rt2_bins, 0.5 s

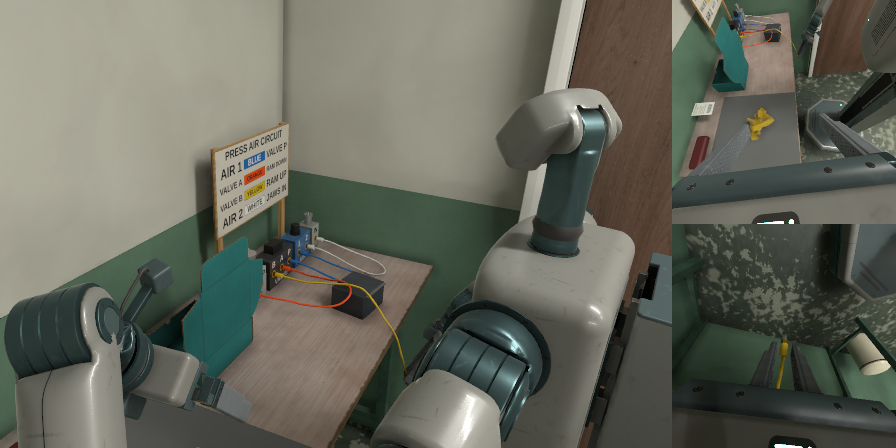R 399 -409 691, 41 31 -86, -40 90 13, 26. L 367 386 1186, 16 -62 -77, -97 -26 0, 128. Base. Camera -53 748 1649, 48 -78 -39, -84 -54 5

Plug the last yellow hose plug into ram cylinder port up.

0 128 128 133 130 133 122 255 128 128 128 128 128 128 0 128 128 128
